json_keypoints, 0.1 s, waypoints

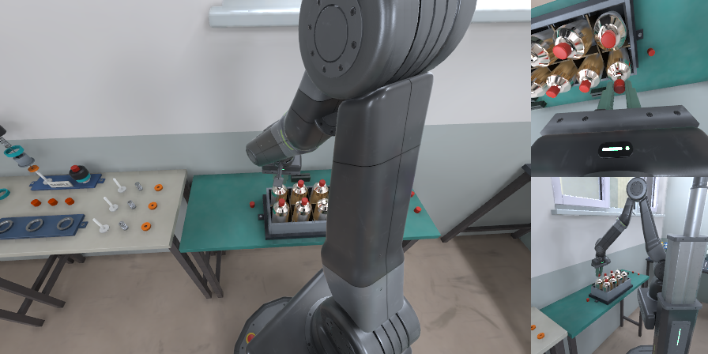R 235 397 174, 15 14 -98, -71 71 0, 19. Base. Camera -119 61 745, 43 50 -75, 76 -65 0
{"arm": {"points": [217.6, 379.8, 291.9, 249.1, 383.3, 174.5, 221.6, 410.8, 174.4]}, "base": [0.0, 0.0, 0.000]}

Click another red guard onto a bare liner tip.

{"arm": {"points": [217.3, 379.5, 279.8, 242.5, 389.9, 162.5, 228.3, 404.2, 162.4]}, "base": [0.0, 0.3, 0.000]}
